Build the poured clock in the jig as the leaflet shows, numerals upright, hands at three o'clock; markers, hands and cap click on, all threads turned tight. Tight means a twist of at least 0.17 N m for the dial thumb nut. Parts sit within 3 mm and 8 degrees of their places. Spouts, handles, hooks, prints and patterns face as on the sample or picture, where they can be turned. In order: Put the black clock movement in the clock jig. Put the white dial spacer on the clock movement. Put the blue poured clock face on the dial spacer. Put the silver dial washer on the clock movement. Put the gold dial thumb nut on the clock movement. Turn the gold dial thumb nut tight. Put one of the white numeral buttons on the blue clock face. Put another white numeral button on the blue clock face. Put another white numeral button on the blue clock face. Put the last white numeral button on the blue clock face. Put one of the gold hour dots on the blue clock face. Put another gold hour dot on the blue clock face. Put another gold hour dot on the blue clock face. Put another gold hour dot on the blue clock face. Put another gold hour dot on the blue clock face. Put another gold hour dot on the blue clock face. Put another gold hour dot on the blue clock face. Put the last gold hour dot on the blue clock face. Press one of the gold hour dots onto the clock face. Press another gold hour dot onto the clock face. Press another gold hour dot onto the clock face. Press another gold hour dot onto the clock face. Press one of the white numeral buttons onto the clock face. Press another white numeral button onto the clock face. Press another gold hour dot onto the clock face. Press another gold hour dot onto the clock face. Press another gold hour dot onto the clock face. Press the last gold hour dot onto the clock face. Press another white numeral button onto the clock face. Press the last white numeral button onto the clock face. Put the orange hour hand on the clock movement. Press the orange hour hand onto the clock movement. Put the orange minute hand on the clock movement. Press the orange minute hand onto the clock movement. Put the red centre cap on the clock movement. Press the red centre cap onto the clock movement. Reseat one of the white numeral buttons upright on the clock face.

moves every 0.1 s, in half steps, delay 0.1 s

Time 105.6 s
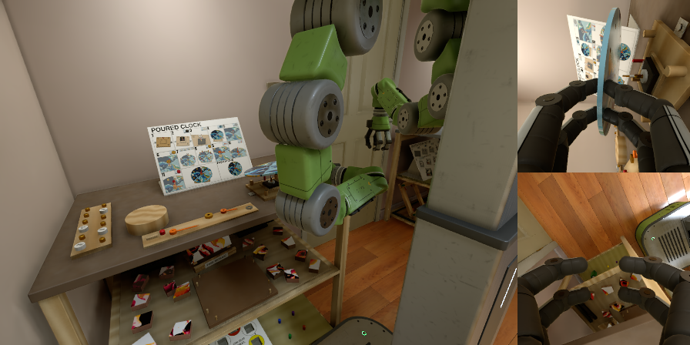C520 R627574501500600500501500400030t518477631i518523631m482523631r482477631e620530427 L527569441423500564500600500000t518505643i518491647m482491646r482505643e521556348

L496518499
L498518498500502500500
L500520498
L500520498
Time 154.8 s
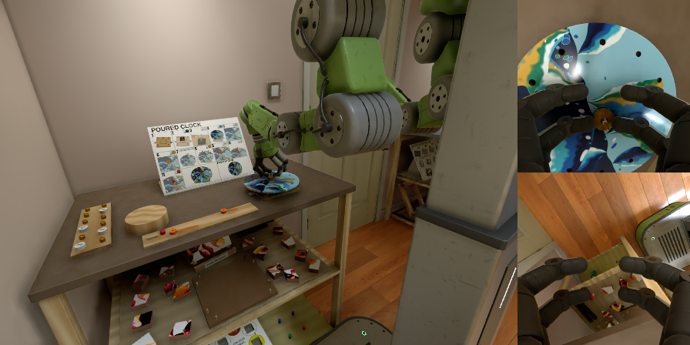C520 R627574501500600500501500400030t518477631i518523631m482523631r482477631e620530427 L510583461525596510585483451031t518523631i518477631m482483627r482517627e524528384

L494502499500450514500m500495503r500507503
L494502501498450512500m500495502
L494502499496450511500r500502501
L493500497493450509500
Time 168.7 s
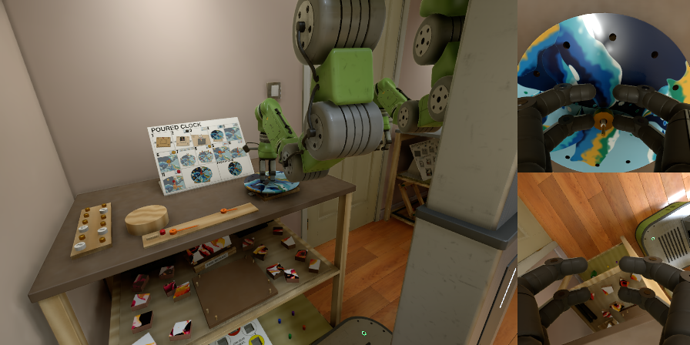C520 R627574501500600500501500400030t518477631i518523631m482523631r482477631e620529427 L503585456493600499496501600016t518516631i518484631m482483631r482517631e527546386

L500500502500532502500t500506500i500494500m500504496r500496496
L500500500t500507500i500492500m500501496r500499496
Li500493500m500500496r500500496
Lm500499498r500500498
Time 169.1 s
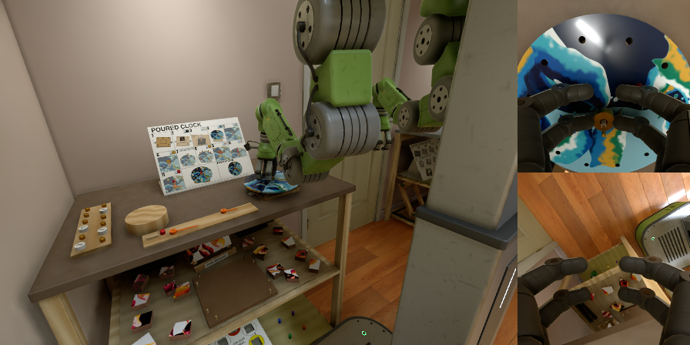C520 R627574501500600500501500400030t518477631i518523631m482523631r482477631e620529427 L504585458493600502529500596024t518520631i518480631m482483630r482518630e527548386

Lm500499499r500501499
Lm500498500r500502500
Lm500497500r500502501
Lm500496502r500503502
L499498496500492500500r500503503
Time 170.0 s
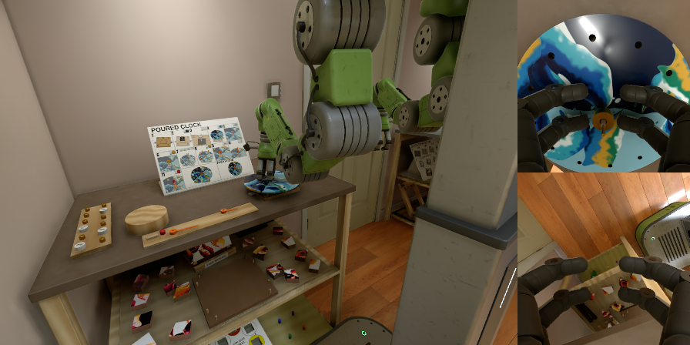C520 R627574501500600500501500400030t518477631i518523631m482523631r482477631e620529427 L504585457492600501512500599031t518523631i518477631m482477630r482523631e527547386

L504498483500404498500
L506498483500394498500
L508500485500390500500
L512500486500390500500
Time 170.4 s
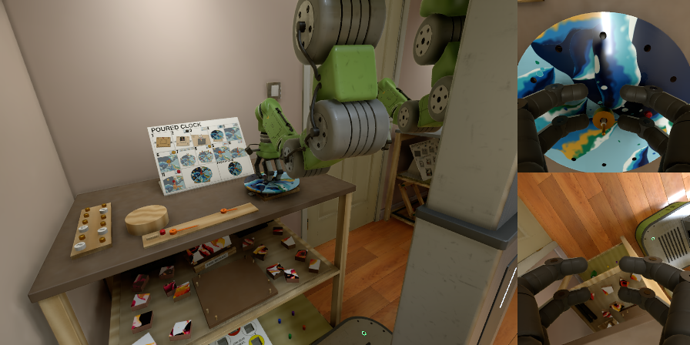C520 R627574501500600500501500400030t518477631i518523631m482523631r482477631e620529427 L504585454494600497447500585031t518523631i518477631m482477630r482523631e527542384

L515498490500390500500
L515498492500390500500
L516500496500390500500
L516500500500390500500
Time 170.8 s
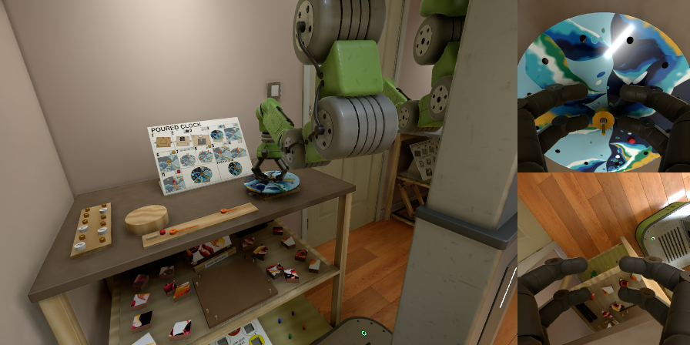C520 R627574501500600500501500400030t518477631i518523631m482523631r482477631e620529427 L507585452498600493402500518031t518523631i518477631m482477630r482523631e528536383

L516498502500390500500
L513498506502390500500
L511500508502390500500e500488500
Re500508502 L510500511500390498500
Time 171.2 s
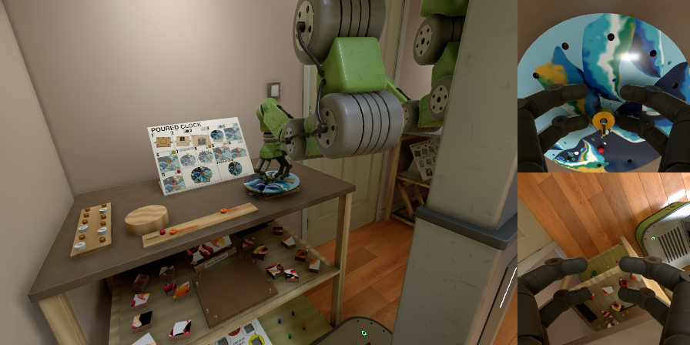C520 R627574501500600500501500400030t518477631i518523631m482523631r482477631e620529427 L511585453504600494420499440031t518523631i518477631m482477630r482523631e528531382

L508498513500390498500
L504498514500390500500
L500498514502392500500
L498498512502390500500
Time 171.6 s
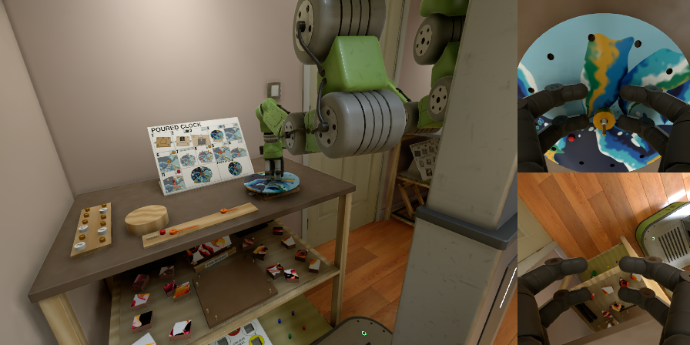C520 R627574502500600500501500400030t518477631i518523631m482523631r482477631e620530427 L513585456507600499491499400031t518523631i518476631m482477630r482523631e528528382

L494498511500390500500
L492500511500390500500
L489500510502390502500
L487498508502390502500
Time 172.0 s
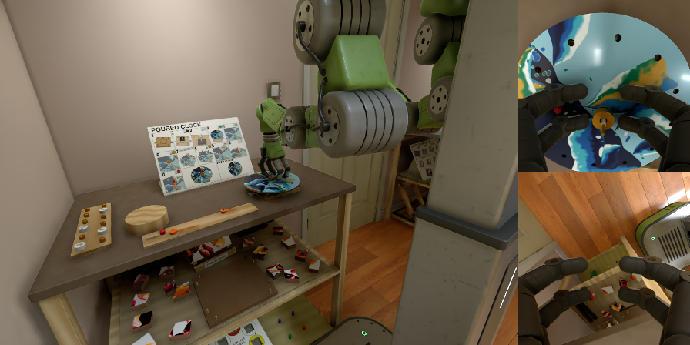C520 R627574501500600500501500400030t518477631i518523631m482523631r482477631e620530427 L512585459505600504567499426031t518523631i518476631m482477630r482523631e528524382

L484498504500390500500
L484498500500398500500
L486498498500414500500
L490498498502432500500
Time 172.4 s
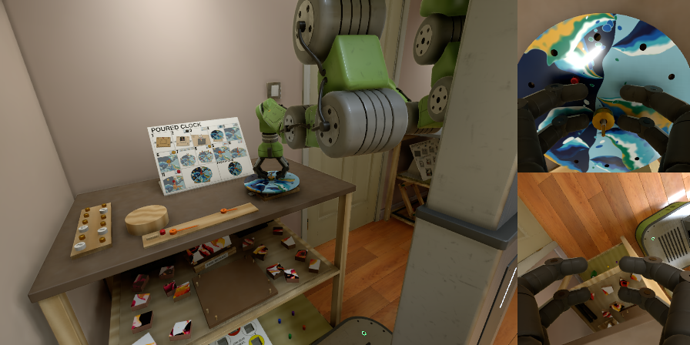C520 R627574501500600500501500400030t518477631i518523631m482523631r482477631e620530427 L508585461500600507600500497031t518523631i518476631m482477630r482523631e528524382

L493498497502450500500
L495500497500468500500
hold
hold
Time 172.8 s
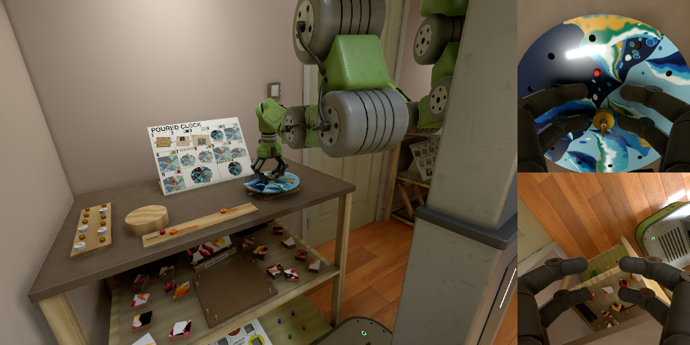C520 R627574501500600500501500400030t518477631i518523631m482523631r482477631e620530427 L506585461498600507594500534031t518523631i518476631m482477630r482523631e528524382

L502498498
hold
Lt500495500i500505500m500505500r500495500
hold
Li500505500r500495500
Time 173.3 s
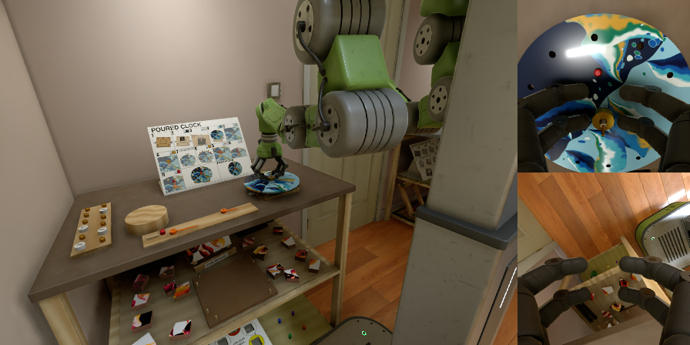C520 R627574501500600500501500400030t518477631i518523631m482523631r482477631e620530427 L506585461498600506593500537027t518521631i518478631m482479630r482522631e528524382

Lt500497500i500505500m500504500r500495500
Lm500499500r500499500
Lt500502500i500501500m500501500
Lt500498497i500507496m500508496r500492496
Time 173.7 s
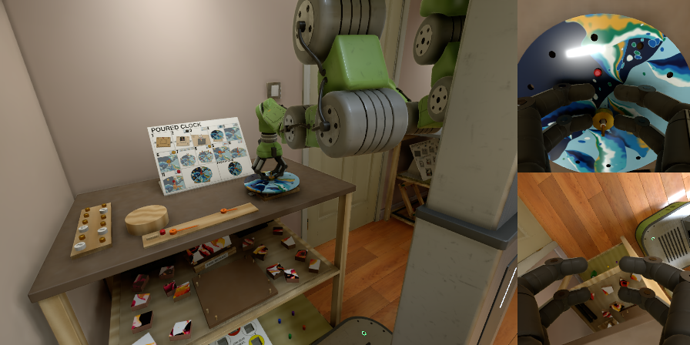C520 R627574501500600500501500400030t518477631i518523631m482523631r482477631e620530427 L507585461498600506593500537017t518517631i518484631m482481631r482519631e528524382

Lt500493494i500514491m500517491r500484491
Lt500487492i500520487m500522487r500478486
Lt500491495i500514491m500520488r500480487
Re500498500 L502496498500508500500t500505505i500489507m500502501r500498501e500512500
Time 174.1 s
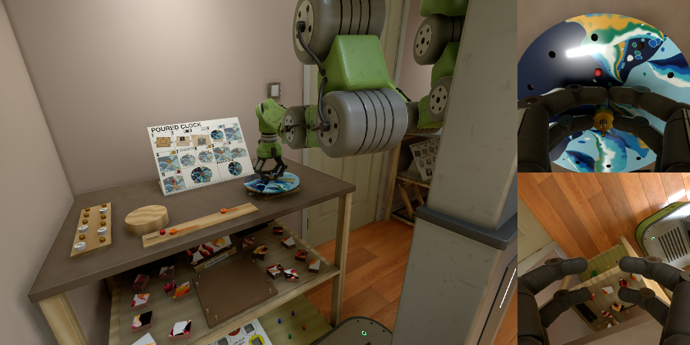C520 R627574501500600500501500400030t518477631i518523631m482523631r482477631e620530427 L506585461498600506593500537000t518510625i518497623m482483630r482517630e528524382

L504496499500522500500t500506505
L508496499500540500500t500506505
L510498499500558500500m500503500
L512500498500578500500m500504499r500496499
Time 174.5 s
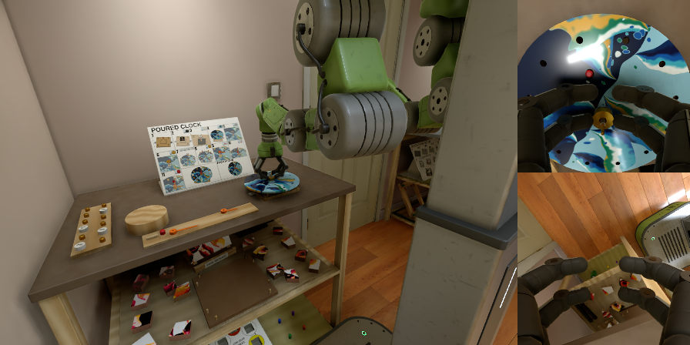C520 R627574501500600500501500400030t518477631i518523631m482523631r482477631e620529427 L508585461499600507599500515014t518515630i518486630m482481632r482518632e528526382

L514500496500596500500m500505498r500496498
L515500492500606500500m500505498
L515500490500610500500m500506498r500495498
L512500486500610500500r500495498
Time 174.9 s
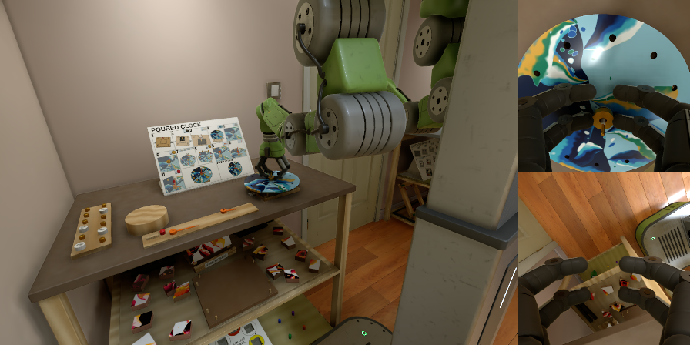C520 R627574501500600500501500400030t518477631i518523631m482523631r482477631e620530427 L510585461503600506589500455016t518516631i518485630m482482632r482518632e528528382

L510500484500610500500m500507497r500495497
L508500483500610500500r500494497
L503500481500610500500m500507497
L501500482498610500500m500507497
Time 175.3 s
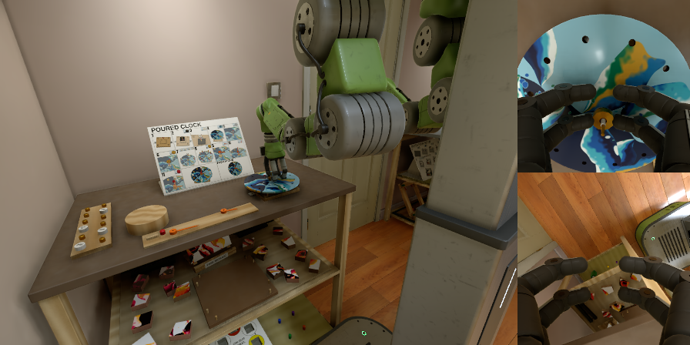C520 R627574501500600500501500400030t518477631i518523631m482523631r482477631e620530427 L513585457506600502517501401016t518516631i518485630m482482632r482518631e528531382

L497498482498610500500m500508497r500493497
L493498483500610500500
L489500483500610500500m500508496
L488500486498610500500r500492496
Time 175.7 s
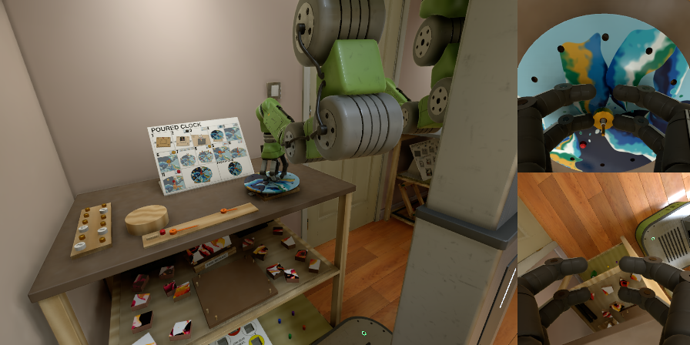C520 R627574501500600500501500400030t518477631i518523631m482523631r482477631e620530427 L512585454505600496439500421016t518516631i518485630m482483631r482518631e528533382

L486500490498610500500m500509496
L485498494500610500500
L483498494500610500500m500509496r500491496
L484500498500610500500
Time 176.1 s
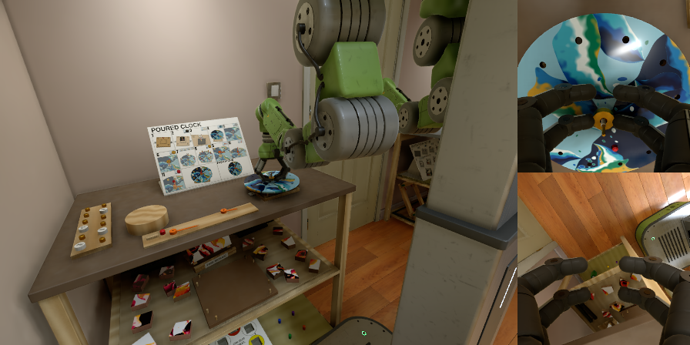C520 R627574501500600500501500400030t518477631i518523631m482523631r482477631e620530427 L509585452501600493402500482016t518516631i518485630m482483631r482518631e528537383

L484500502500610500500
L487498506500610502500r500490495e498512502
L489498508500610502500m500509495
L492500511500610500500m500510495
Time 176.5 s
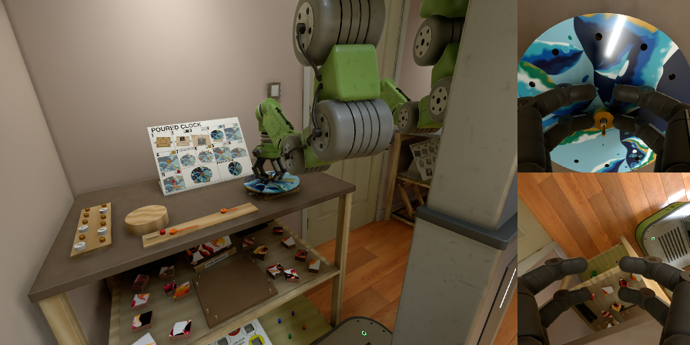C520 R627574501500600500501500400030t518477631i518523631m482523631r482477631e620529427 L505585453495600495426500568016t518516631i518485630m482483631r482518631e527541384

L494500513500612500500r500489495
L496498513500602500500
L498498510500588500500r500489495
L501498508500568500500
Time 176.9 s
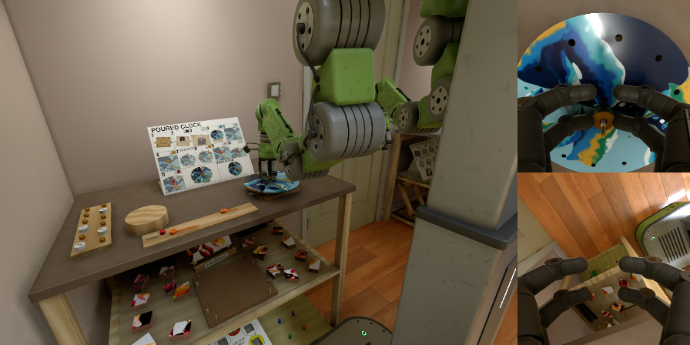C520 R627574501500600500501500400030t518477631i518523631m482523631r482477631e620529427 L504585456493600499488500599016t518516631i518485630m482483631r482517631e527545385

L501498506502550502500m500511495
L502498502502532500500t500506500i500494500m500504495r500495495
L502498500500514500500t500507499i500492500m500502495r500497495
Lt500506499m500501495r500498495
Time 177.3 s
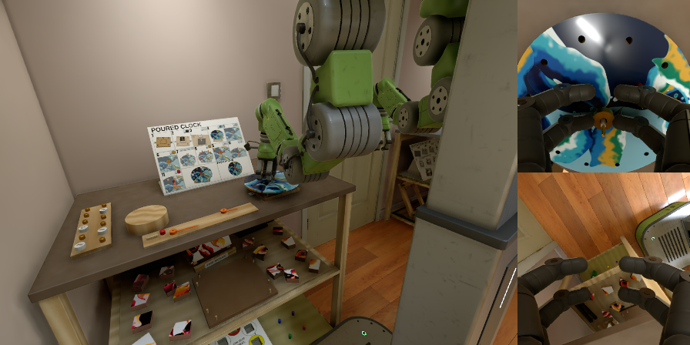C520 R627574501500600500501500400030t518477631i518523631m482523631r482477631e620529427 L504585458493600502529500596021t518519631i518482630m482482630r482518630e527548386

L500498498t500503500m500500497r500499497
Lm500499499r500501498
Lm500499500r500502500
Lm500497502r500503501
Lm500496503r500504503
L499500496500492500500m500496503r500504503
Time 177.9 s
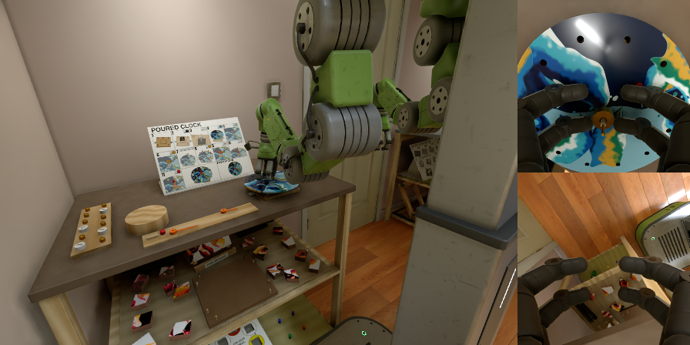C520 R627574501500600500501500400030t518477631i518523631m482523631r482477631e620529427 L504585458493600502529500596031t518524631i518477630m482481627r482519627e527548386

L499500494500478500500r500503503
L499498492500458500500
L499498490502440500500
L500500486502422500500
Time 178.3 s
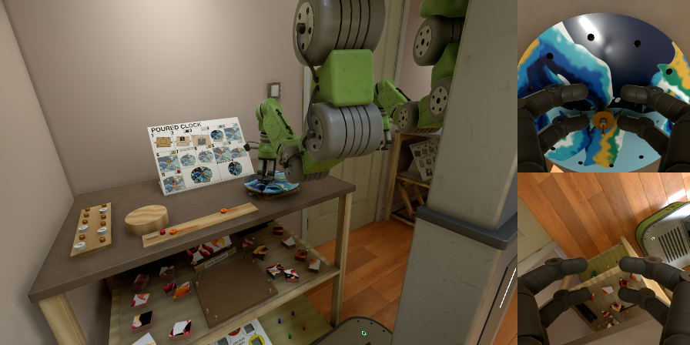C520 R627574501500600500501500400030t518477631i518523631m482523631r482477631e620529427 L504585457493600500512500599031t518524631i518477630m482477630r482523630e527546386

L504500483500404500500
L508498483500394500500e501480496
Re500500500 L510498484500390500500e501480496
L512500486500390500500
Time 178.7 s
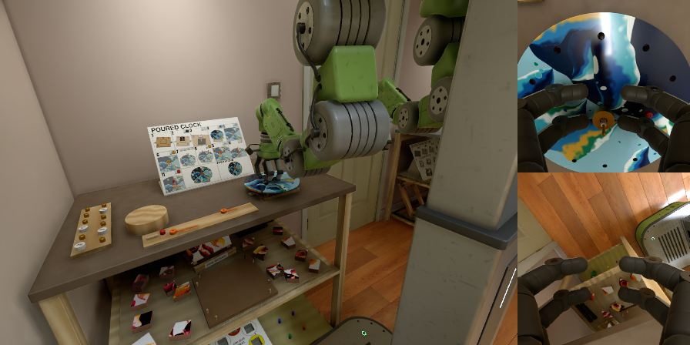C520 R627574501500600500501500400030t518477631i518523631m482523631r482477631e620529427 L505585454494600496447500585031t518524631i518477630m482477630r482523631e527543384

L513500490500390500500
L515500492500390500500
L516498496502388500500
L516498500502390500500
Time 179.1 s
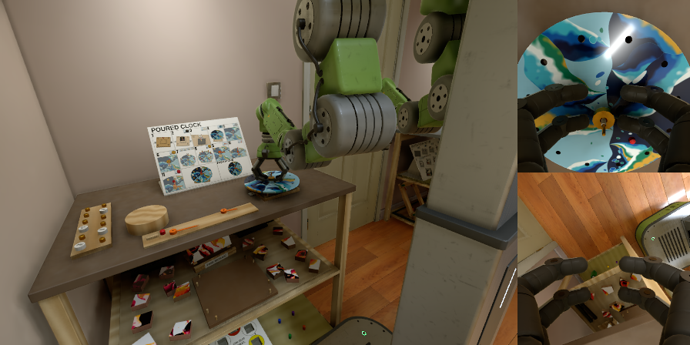C520 R627574501500600500501500400030t518477631i518523631m482523631r482477631e620529427 L508585452498600493402499518031t518524631i518477630m482477630r482523631e528537383

L516498502502390498500
L515500504500390498500
L511500508500390500500e500494502
L510500511500390500500e500504502
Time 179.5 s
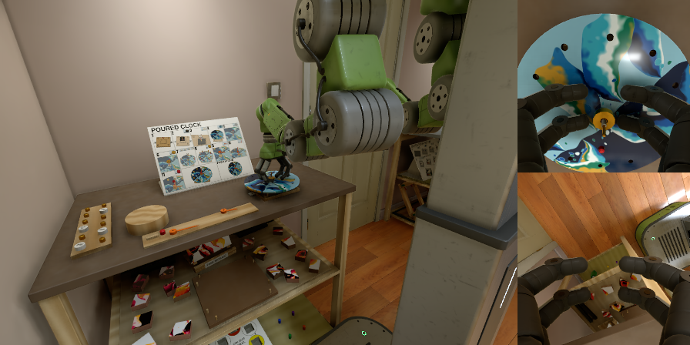C520 R627574501500600500501500400030t518477631i518523631m482523631r482477631e620529427 L511585453504600494420500440031t518524631i518477630m482477630r482523631e528531382

L508498513502390500500e500504500
L504498514502388500500e500500500
L500500514500390500500e500498500
L498498514500390500500e498500502
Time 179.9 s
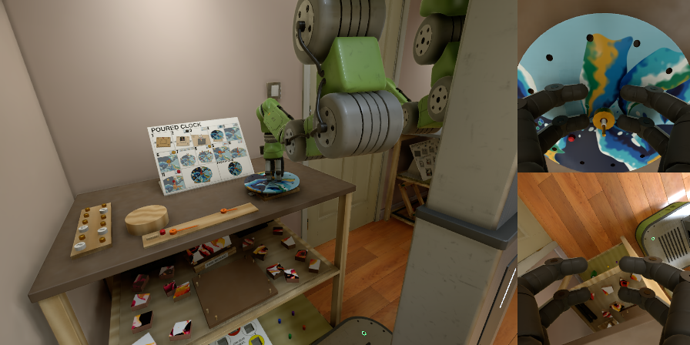C520 R627574502500600500501500400030t518477631i518523631m482523631r482477631e620530427 L513585456506600499481500402031t518524631i518477630m482477630r482523631e528532382

L494498513502390500500
L492500511502390500500e500502498
L487498508502390500500e500504500
L487498506502390500500
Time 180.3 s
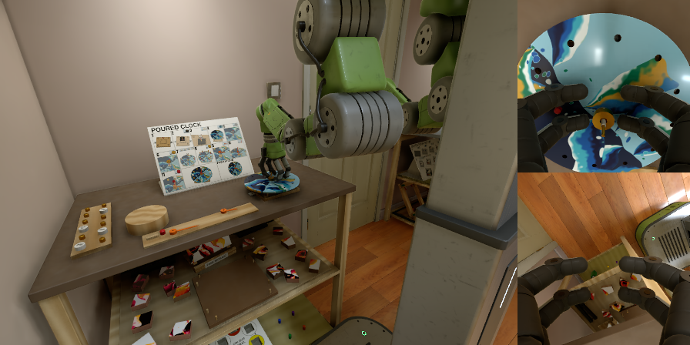C520 R627574502500600500501500400030t518477631i518523631m482523631r482477631e620530427 L512585460505600504568500426031t518524631i518477630m482477630r482523631e528532382

L484498504500390500500
L486500500500398500500
L486498500502412500500
L490498498500432500500
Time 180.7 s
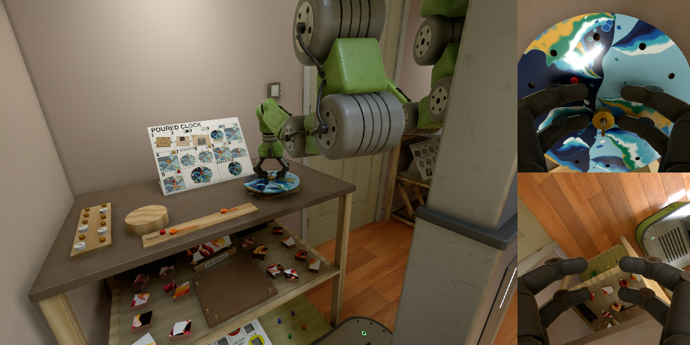C520 R627574501500600500501500400030t518477631i518523631m482523631r482477631e620530427 L509585461501600506599500489031t518524631i518477630m482477630r482523631e528529382

L493498495500450500500
L495498497500468502500
hold
Le500540502
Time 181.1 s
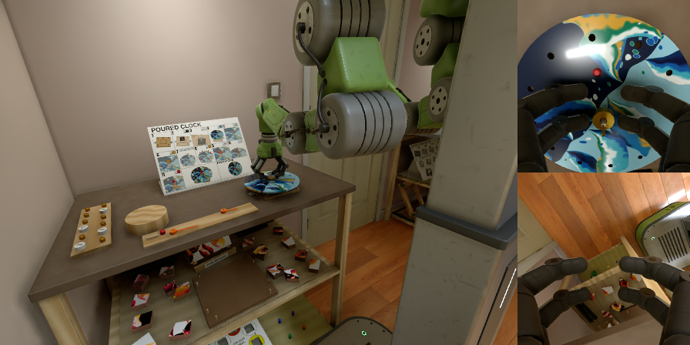C520 R627574501500600500501500400030t518477631i518523631m482523631r482477631e620530427 L506585461497600506593500537031t518524631i518477630m482477630r482523631e528528382

hold
Le500532500
Le500528500
hold
hold
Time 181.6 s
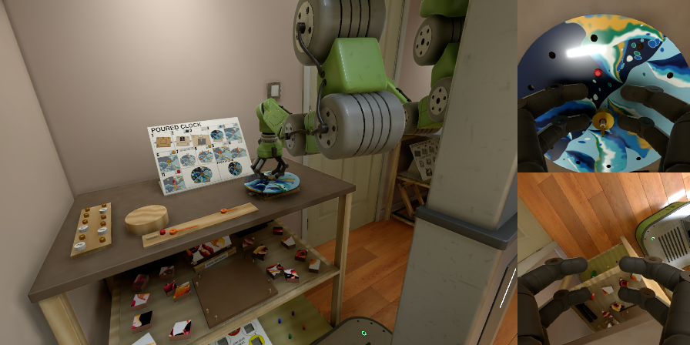C520 R627574501500600500501500400030t518477631i518523631m482523631r482477631e620530427 L507585461497600506593501538031t518524631i518477630m482477630r482523631e528529382

Lt500494500i500505500m500505500r500495500
hold
Li500505500r500495500
Lt500497500i500505500m500504500r500496500
Li500503500m500499500r500499500
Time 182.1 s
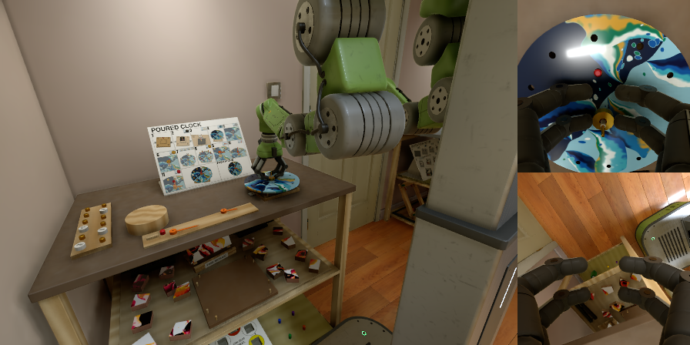C520 R627574501500600500501500400030t518477631i518523631m482523631r482477631e620530427 L506585461497600506593501538021t518518631i518481630m482481631r482519631e528529382

Lt500501499i500503499m500503499r500496498
Lt500495496i500511494m500513494r500487493
Lt500490492i500518488m500522487r500479486
Lt500488492i500519487m500523485r500477485
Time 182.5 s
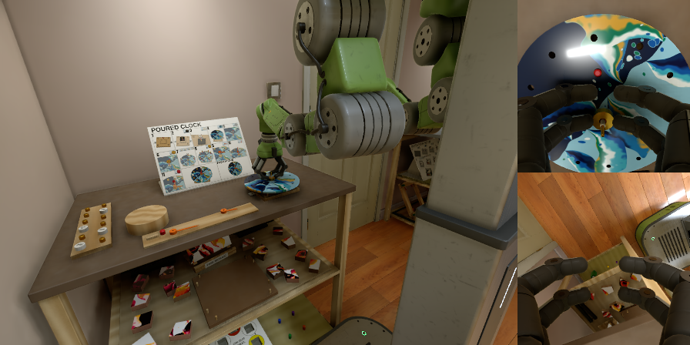C520 R627574501500600500501500400030t518477631i518523631m482523631r482477631e620530427 L507585461497600506593501538010t518515629i518489628m482482630r482517630e528529382

Lt500494497i500509495m500520488r500480488
L501498496502508500500t500506505i500488508m500502501r500498501
L504498497502522500500
Re500498500 L506500497500540500500t500506505m500503501e498514502
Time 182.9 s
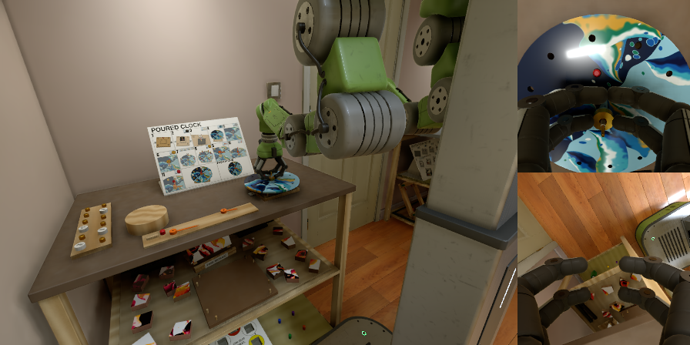C520 R627574502500600500501500400030t518477631i518523631m482523631r482477631e620530427 L507585461497600507594500533003t518512627i518493626m482482631r482518631e528529382

L510500499498560500500
L512500496500578500500m500505499r500496499
L514500496500596498500
L515500492500608500500m500506498r500495498
